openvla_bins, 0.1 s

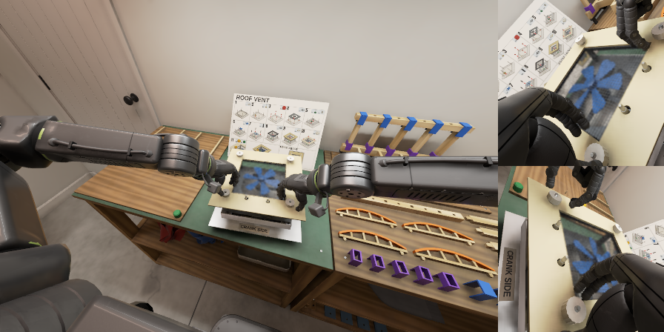R 117 102 474, 1 73 68, -64 -52 57, 43, tips 12 12 104, 20 67 105, 6 67 105, -8 34 55, -18 33 50. L -64 63 488, 1 74 68, -59 55 -59, 34, tips 13 -16 104, 20 -63 105, 6 -62 105, -8 -34 55, -18 -32 50. Base. Camera 541, 0 -73 -68

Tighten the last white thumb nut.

128 130 130 128 128 128 132 128 128 128 128 128 128 128 128 128 128 128 128 128 128 128 128 128 128 128 128 128 110 128 128 128 128 128 128 128 128 128 128 128 128 128 128 128 128 128 128
